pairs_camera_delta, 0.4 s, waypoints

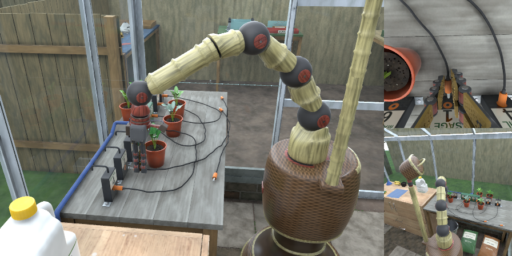R -182 136 1155, -5 89 45, -9 45 -89, 13. Base. Camera 691, 0 -89 -45

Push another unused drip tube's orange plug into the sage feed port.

position x=-12 y=-3 z=+2 rotation rx=+0.0 ry=+0.2 rz=-0.5 grip=-13 | base forward=+0 left=+0 turn_left=+0.0
